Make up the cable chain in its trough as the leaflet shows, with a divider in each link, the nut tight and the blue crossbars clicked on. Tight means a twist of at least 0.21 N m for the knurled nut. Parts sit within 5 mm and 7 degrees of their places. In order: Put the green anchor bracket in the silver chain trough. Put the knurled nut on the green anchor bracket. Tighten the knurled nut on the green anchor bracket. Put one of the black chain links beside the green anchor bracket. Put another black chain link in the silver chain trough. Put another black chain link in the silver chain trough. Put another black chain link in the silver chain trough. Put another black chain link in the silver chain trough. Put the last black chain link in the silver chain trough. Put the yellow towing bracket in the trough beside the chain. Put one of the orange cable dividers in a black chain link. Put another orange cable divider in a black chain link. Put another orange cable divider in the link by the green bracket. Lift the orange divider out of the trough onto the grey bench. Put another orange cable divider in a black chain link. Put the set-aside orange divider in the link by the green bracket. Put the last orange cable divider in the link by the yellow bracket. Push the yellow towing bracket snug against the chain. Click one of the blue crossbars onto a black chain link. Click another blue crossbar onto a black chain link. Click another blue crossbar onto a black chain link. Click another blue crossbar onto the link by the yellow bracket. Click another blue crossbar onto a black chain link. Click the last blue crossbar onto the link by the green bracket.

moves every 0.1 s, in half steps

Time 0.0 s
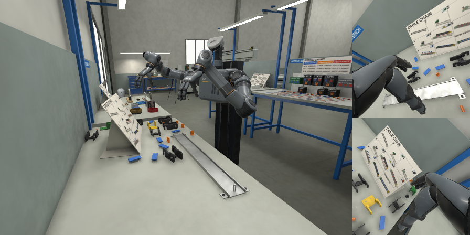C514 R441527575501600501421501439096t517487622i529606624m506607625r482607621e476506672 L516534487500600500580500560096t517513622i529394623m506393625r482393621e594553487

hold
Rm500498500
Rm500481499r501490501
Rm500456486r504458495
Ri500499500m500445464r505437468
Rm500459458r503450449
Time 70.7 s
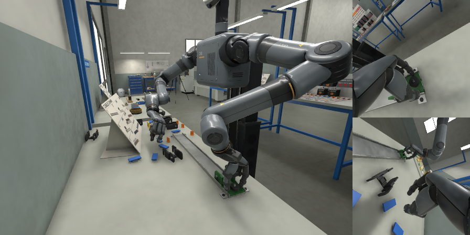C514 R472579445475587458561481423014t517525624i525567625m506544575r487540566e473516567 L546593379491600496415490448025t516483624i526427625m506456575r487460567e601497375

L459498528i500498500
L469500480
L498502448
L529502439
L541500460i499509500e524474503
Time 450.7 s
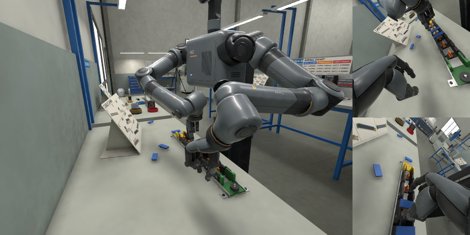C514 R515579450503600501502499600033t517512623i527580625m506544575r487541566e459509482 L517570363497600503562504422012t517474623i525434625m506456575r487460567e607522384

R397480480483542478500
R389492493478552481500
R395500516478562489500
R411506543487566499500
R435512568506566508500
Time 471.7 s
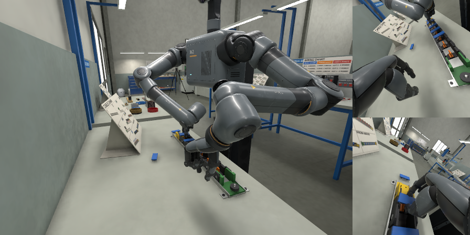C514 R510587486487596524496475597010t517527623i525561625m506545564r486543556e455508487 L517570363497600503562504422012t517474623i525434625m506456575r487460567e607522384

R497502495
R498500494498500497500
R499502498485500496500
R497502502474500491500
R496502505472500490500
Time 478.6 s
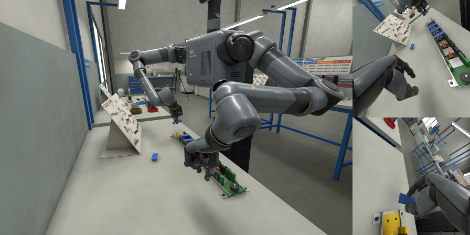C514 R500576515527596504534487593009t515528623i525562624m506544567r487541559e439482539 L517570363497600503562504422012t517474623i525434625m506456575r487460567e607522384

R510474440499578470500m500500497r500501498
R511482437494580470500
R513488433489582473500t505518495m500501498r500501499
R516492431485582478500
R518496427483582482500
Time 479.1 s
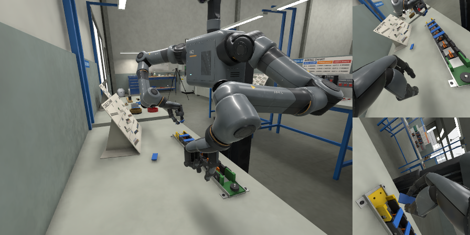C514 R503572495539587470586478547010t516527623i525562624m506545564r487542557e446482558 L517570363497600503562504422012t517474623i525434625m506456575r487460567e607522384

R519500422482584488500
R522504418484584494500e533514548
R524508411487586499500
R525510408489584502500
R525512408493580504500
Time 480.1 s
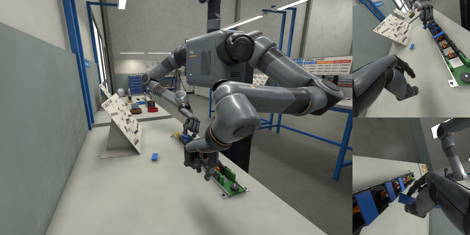C514 R512579447469587462563489423010t516527623i525562624m506545564r487542557e454515551 L517570363497600503562504422012t517474623i525434625m506456575r487460567e607522384

R535514402532566490500
R540512398541566482500
R545506402545560470500
R549500411547552459500
R547500434542536455500
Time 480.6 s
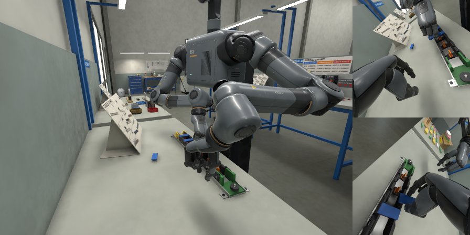C514 R524582424486598516515518403010t516527623i525562624m506545564r487542557e472539514 L517570363497600503562504422012t517474623i525434625m506456575r487460567e607522384

R541502458533524456500
R524514482517512472500
R508524497505504489500
R500518500
R500508500
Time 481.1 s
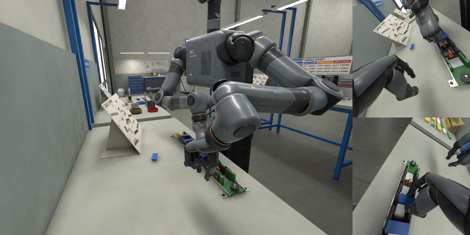C514 R530586420505596528511527404010t516527623i525562624m506545564r487542557e480542507 L517570363497600503562504422012t517474623i525434625m506456575r487460567e607522384

hold
hold
hold
R504498502
R508496502497502499500
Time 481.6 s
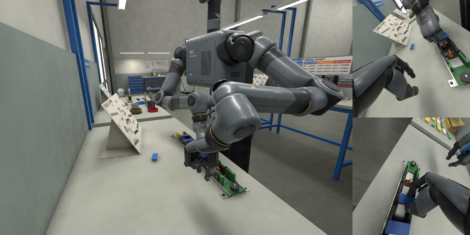C514 R530586420505596527511527404010t516527623i525562624m506545564r487542557e480542507 L517570363497600503562504422012t517474623i525434625m506456575r487460567e607522384

R507500500
R504506499500502500500
R502508499t506519495i499485495r500501499
R500508500
R498506501
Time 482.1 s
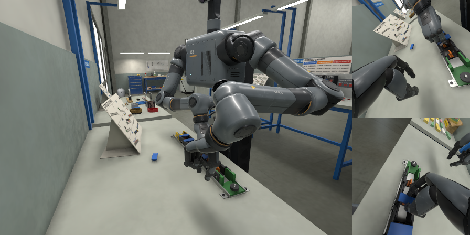C514 R531587420505596527510526404010t518528623i525563625m506545564r486543556e481543508 L517570363497600503562504422012t517474623i525434625m506456575r487460567e607522384

R498504501t503517495i498483494
R500504500
R500504500
R500504500
R500504500
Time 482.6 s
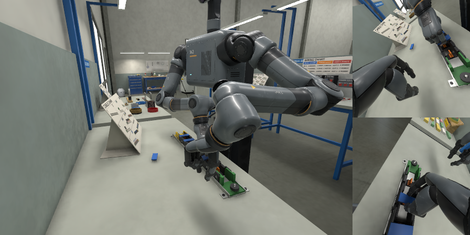C514 R531589420505596527510526404009t517528623i525563625m506545564r486543556e481543508 L517570363497600503562504422012t517474623i525434625m506456575r487460567e607522384

R500504500
hold
R500500500
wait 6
R498498501
R493498500
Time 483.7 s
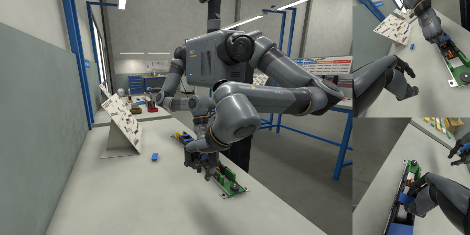C514 R531589420505596527510526404009t517528623i525563625m506545564r486543556e481543508 L517570363497600503562504422012t517474623i525434625m506456575r487460567e607522384

R494498499498500504500
R500500500495498511500
R506502501494498516500
R506502501495498518500
R506502498496498512500
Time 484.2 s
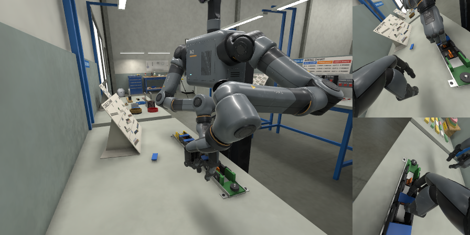C514 R530589420493597523508523403009t517528623i525563625m506545564r486543556e481543507 L517570363497600503562504422012t517474623i525434625m506456575r487460567e607522384

R507502496
R505502497492500498500
R501502502478500493500
R501500504472500490500
R500502507473500489500
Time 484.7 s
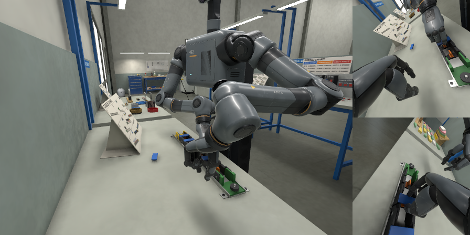C514 R531590420497600507509507401010t517527623i525562625m506545564r486543556e480544513 L517570363497600503562504422012t517474623i525434625m506456575r487460567e607522384

R500504507480500492500
R499504506
R498506504
R498506501
R498508501
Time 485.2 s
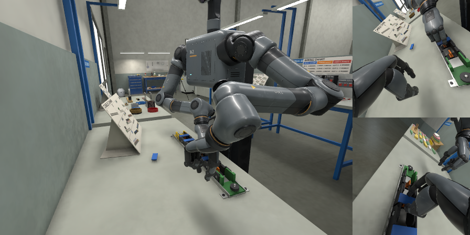C514 R531591420500600501509501400010t517527623i525562625m506545564r486543556e479544519 L517570363497600503562504422012t517474623i525434625m506456575r487460567e607522384

R499510503
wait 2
Rt503513496i499489496
R499506503t501504499i500497499
Rt500499500i500501500
R498500501t500498500
R498484501t500498500i500501500
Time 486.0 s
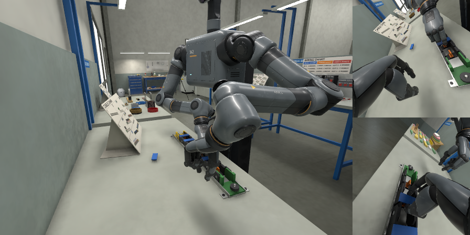C514 R531591421500600501509501400013t516526623i525565625m506545564r486543556e479544519 L517570363497600503562504422012t517474623i525434625m506456575r487460567e607522384

R500468500t500497500i500501500
R500474500t501494500i501507500m500499502r500499502
Ri501508500m500499506r500498506
Rm500500506r500497506
R500500500m500500506r500498506
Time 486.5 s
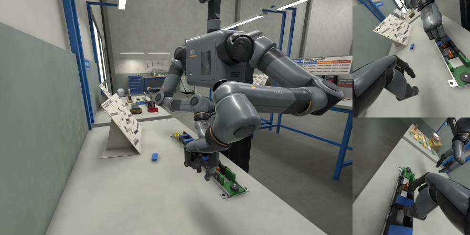C514 R531586420500600501509501400022t517520623i526572625m506544569r487540562e479544518 L517570363497600503562504422012t517474623i525434625m506456575r487460567e607522384

R500498500t499498501i500502500m500500505r500499505
R498486501t500493501i501507500m500499504
R491474501504496499500m500500503e482488491
R466474499513486498500t500495500e456472481
R438480501521472498500i500502500
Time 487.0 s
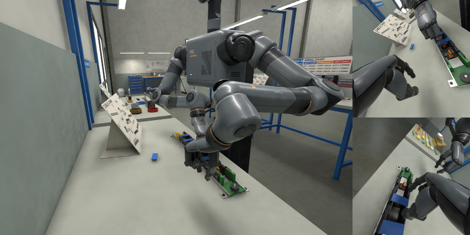C514 R526582421500600507517507402032t517513624i527579625m506544575r487540566e474541516 L517570363497600503562504422012t517474623i525434625m506456575r487460567e607522384

R412488509522452500500r500500501
R397496519518436502500
R393498527511430502500
R397496534503430501500e432422517
R402496537499434498500e449434525
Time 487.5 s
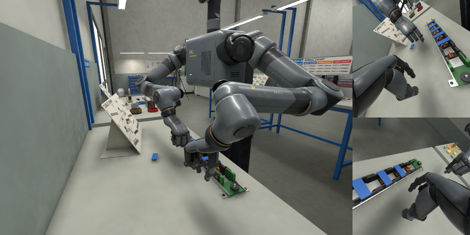C514 R498580428492598516569517430033t517512624i527580625m506544575r487540567e452520516 L517570363497600503562504422012t517474623i525434625m506456575r487460567e607522384

R408500538495438496500
R408504538493442493500
R409508540493446490500
R418522539492452488500
R429534534491458487500
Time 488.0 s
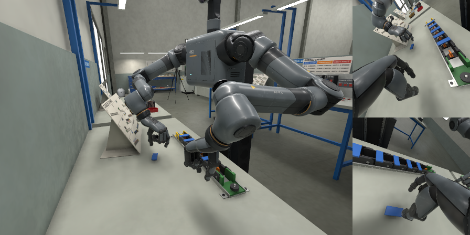C514 R477582437496600505595506468033t517512624i527580625m506544575r487540567e445510523 L517570363497600503562504422012t517474623i525434625m506456575r487460567e607522384

R455536523496474491500
R481530511
R495516503502498499500
hold
R500500500
hold
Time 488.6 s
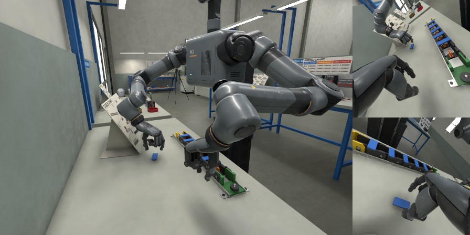C514 R471588440501600503598500480033t517512624i527580625m506544575r487540567e446512523 L517570363497600503562504422012t517474623i525434625m506456575r487460567e607522384

R500504500t500503500i500497500
R500518500t500505500i500495500
R500536500498502501500t500505500
R500540500t500504500i500495500
R500534500t500504500i500495500
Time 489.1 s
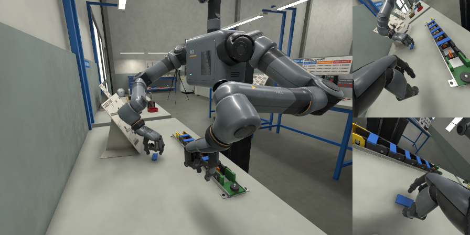C514 R471594440500600502598500479026t517517624i526575625m506544575r487540567e448515522 L517570363497600503562504422012t517474623i525434625m506456575r487460567e607522384

R500524500t500504500i500495500
R500512500t500504500i500495500
R500504500501500502500t500505500i500495500
Rt500505500i500495500
R500500500t500505500i500495500
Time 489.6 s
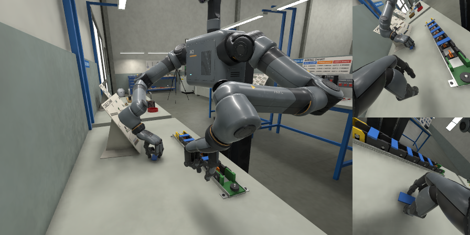C514 R471597440500600503598501479015t517524624i525567625m506544575r487540567e449516521 L517570363497600503562504422012t517474623i525434625m506456575r487460567e607522384

Rt500505500i500495500
Rt500505500i500495500
Rt500504499i500496499
R500496500t501510497i499490496m500500498r500501498
R500480500t502517495i499484494m500500497r500500497
